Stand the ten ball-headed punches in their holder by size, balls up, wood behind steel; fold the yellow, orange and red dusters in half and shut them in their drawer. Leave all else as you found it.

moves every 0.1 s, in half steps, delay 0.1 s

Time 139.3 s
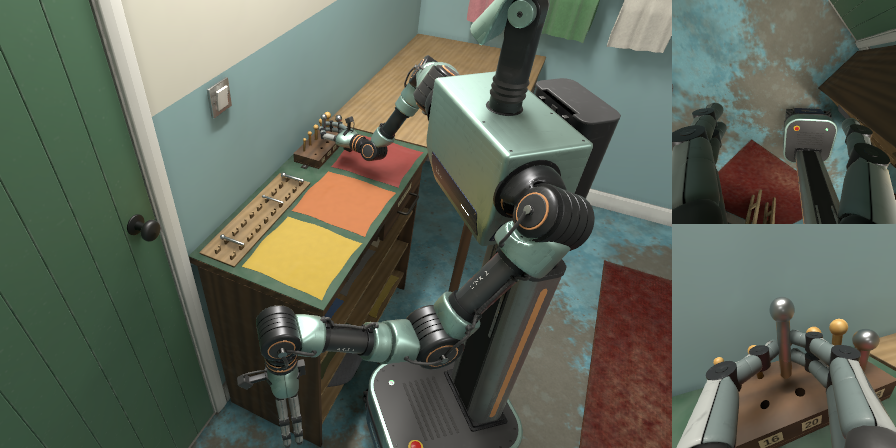C541 R494731652429503570570505571007t500488644i512512646m488512646e572659601 L479733381500600500475500597126t500575645i512426647m488426647e551701399

R536516552507522496500
R519516524503510497500
R509514508
R503508500500502500500
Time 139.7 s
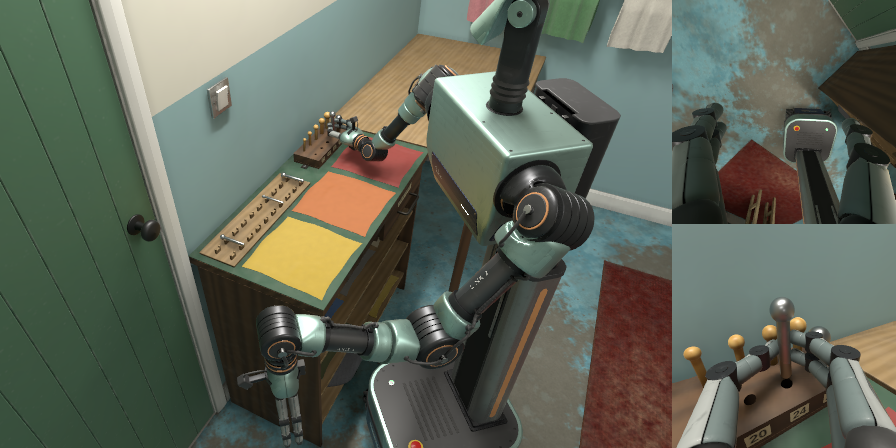C541 R500735662439501579579500561007t500488644i512512646m488512646e575667598 L479733381500600500475500597126t500575645i512426647m488426647e551701399

R501502499
hold
hold
R503496497
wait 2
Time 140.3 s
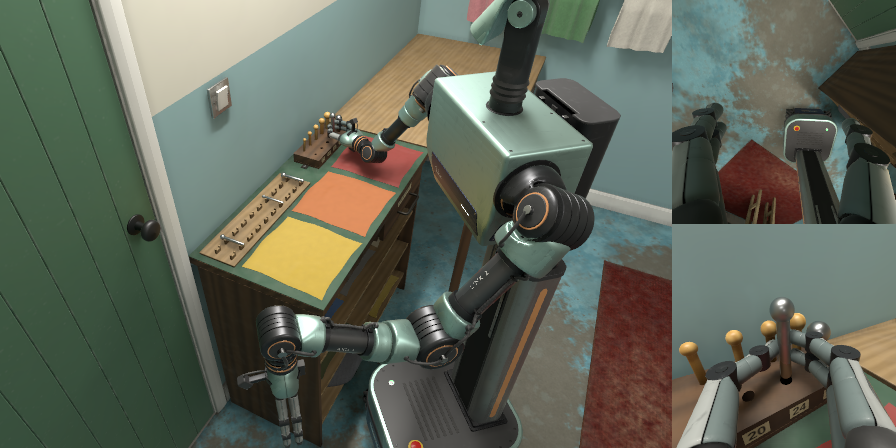C541 R500737662440502580580500560007t500488644i512512646m488512646e575669597 L479733381500600500475500597126t500575645i512426647m488426647e551701399

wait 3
R501498499
R501502499
R503506497
R504508499
R503508500
